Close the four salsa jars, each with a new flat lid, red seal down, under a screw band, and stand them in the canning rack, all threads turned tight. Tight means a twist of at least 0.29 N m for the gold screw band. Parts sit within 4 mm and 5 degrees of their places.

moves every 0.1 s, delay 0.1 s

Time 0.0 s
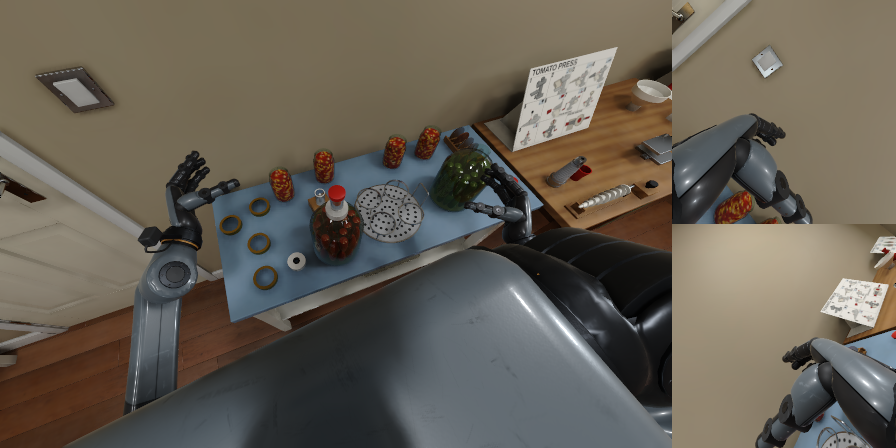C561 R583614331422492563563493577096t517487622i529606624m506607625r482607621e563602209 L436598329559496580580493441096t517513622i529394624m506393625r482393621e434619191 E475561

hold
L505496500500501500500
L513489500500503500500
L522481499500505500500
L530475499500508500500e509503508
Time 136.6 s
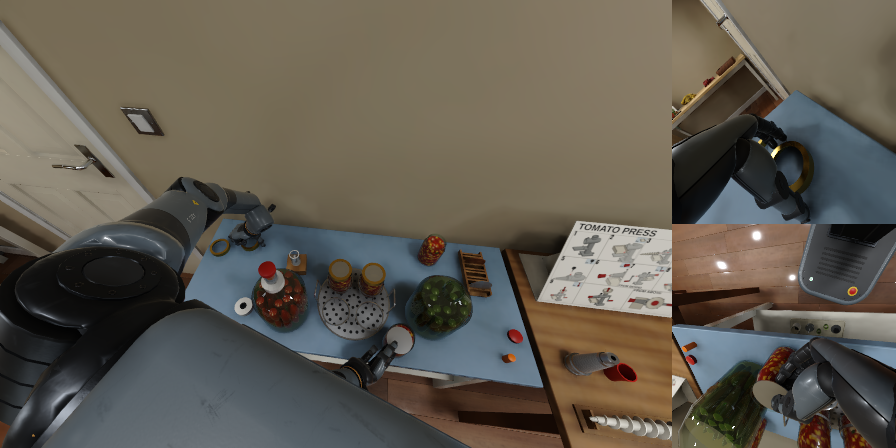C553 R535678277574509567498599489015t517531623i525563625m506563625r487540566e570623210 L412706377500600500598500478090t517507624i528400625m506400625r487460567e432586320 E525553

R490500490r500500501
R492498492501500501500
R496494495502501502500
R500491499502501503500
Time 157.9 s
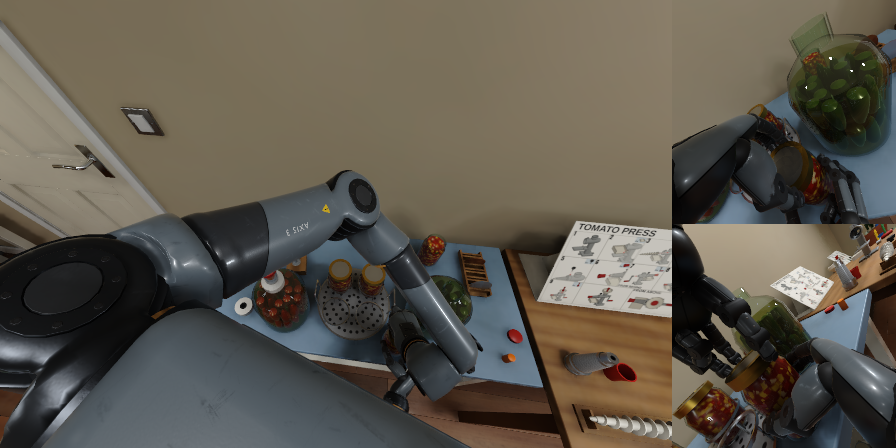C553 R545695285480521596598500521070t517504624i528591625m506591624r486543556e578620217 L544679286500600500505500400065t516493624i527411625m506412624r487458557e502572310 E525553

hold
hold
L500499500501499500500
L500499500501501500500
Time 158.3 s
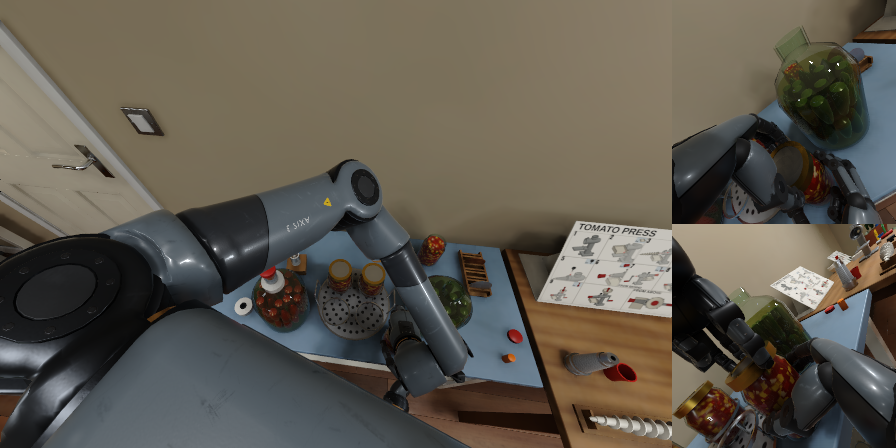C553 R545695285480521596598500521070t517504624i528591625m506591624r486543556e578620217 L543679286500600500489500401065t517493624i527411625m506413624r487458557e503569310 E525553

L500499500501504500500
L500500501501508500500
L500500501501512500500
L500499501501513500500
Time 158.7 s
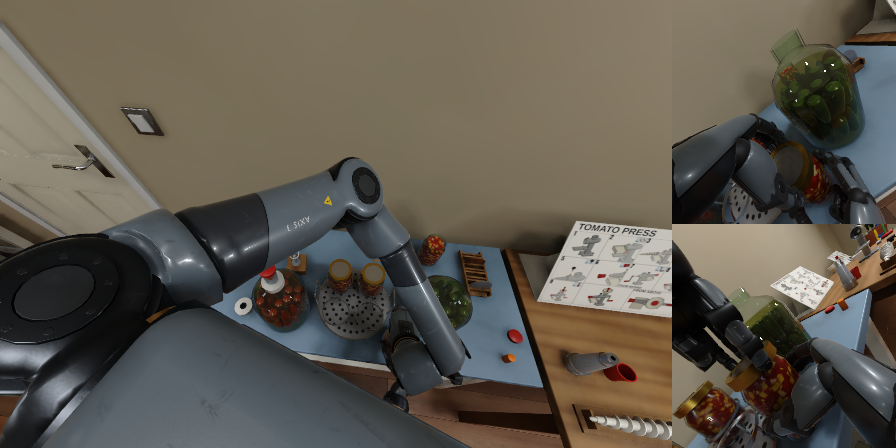C553 R545695285480521596598500521070t517504624i528591625m506591624r486543556e578620217 L543679286500600500482500402065t517493624i527411625m506413624r487458557e503568311 E525553

L500500501501512500500
L500500501501512500500
L500500501501513500500
L500500502501513500500
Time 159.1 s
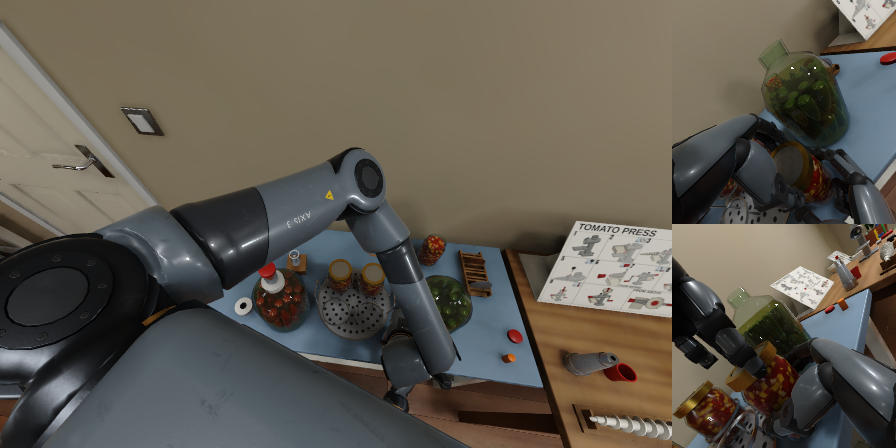C553 R545695285480521596598500521070t517504624i528591625m506591624r486543556e578620217 L543679286500600500462500407065t517493624i527411625m506413624r487458557e503564311 E525553

L499500502500513500500
L500501502500513499500
L500501501501512499500
L500500501501508500500
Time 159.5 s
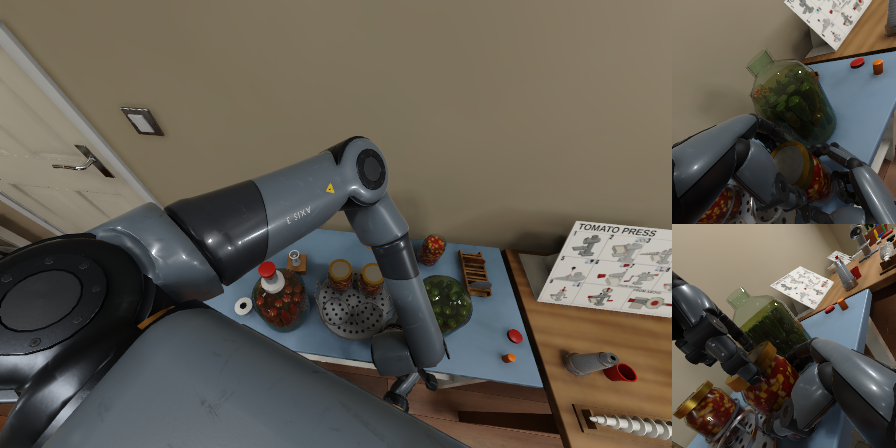C553 R545695285480521596598500521070t517504624i528591625m506591624r486543556e578620218 L543679286500600499444499417065t520494624i527411625m506413624r487458557e504560312 E525553

L500501501501505500500
R500500500500500500500 L500500500500500500500t497462493m500518497r500499499
hold
Lt496462493
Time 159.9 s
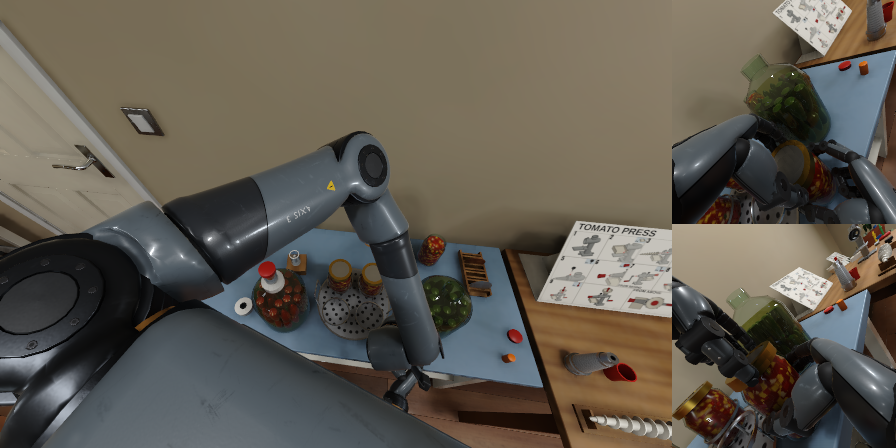C553 R545695285481521596598500519070t517504624i528591624m506591624r486543556e578620217 L543679286499600499438499421065t522493624i527411625m506413624r486457557e504559313 E525553

hold
hold
Lt496462493i499520499m500518496
L500500500500504500500
L500501501500509500500
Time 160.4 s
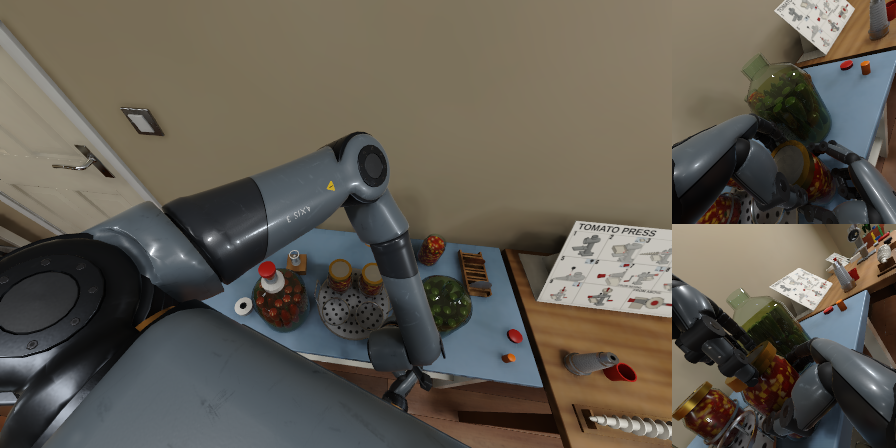C553 R545695285481521596598500519070t517504624i528591624m506591624r486543556e578620217 L543679286499600499439499421065t521493624i527411625m506413625r486457556e504559313 E525553

L500501501500511499500t495462492i499519499
L500500501500512499500
L500500501500510500500
Rt503541493i499481500m499483498 L500501500500507500500t493462493i499520499
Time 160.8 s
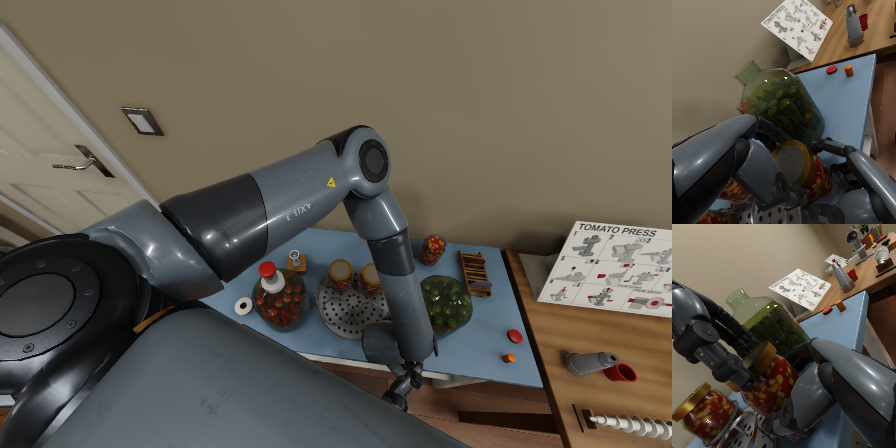C553 R545695285482521596598500518070t517503624i528590624m506591624r486543556e577621217 L543679286499600499428499431065t521493624i527411625m506413625r486457556e504557313 E525553

R500500500500500500500 L500500500500498500500
hold
Lt493462492i499520499
Li499520499
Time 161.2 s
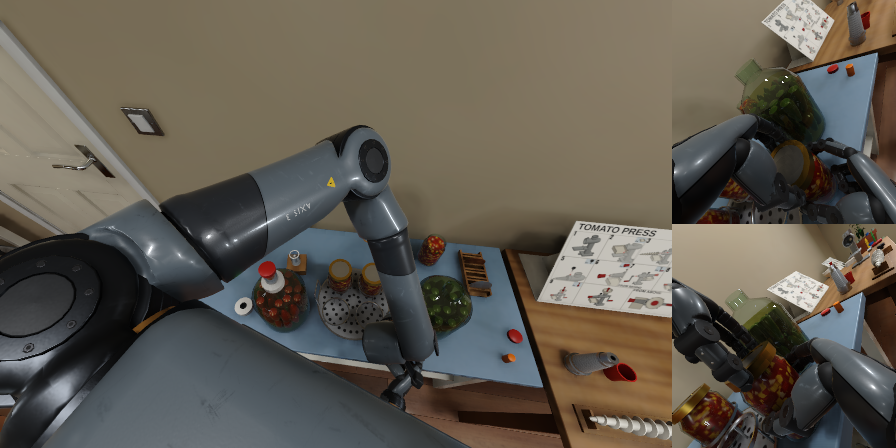C553 R545695285484522596599499516070t517503624i528590625m506591624r486543556e576621217 L543679287499600499430499429065t518493624i527411625m506413624r486457556e504557313 E525553

Li499520499
Rt501524499i500490501m500490500 Li500520499
Rt500502500i500499500m500499500 Li500520499
Rt500499500i500501500m500501500 Li500520499
Rt500499500i500502500m500502500 Lt497463493i500520499
Rt499500500i500503500m500503500 Lt502463493i500520499m501520496
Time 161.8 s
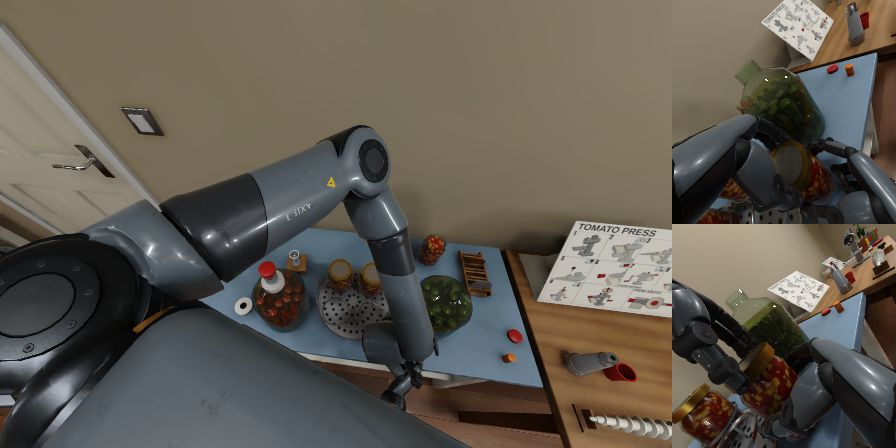C553 R545695285484522596599500516074t518500624i528591625m506591624r486543556e576621217 L543679287499600499429499429065t513492623i527411625m506412624r486457556e504557313 E525553

Rt499500500i500503500m500503500 Li499519499
R501498495t500494500i501507500m500507500r500499503 L501500500t505463494i499519499
R503495486t500490499i501510500m500512501r500499505
R504492478t500490498m500510500r500500506 L501495500t507463494i499519499e497498503
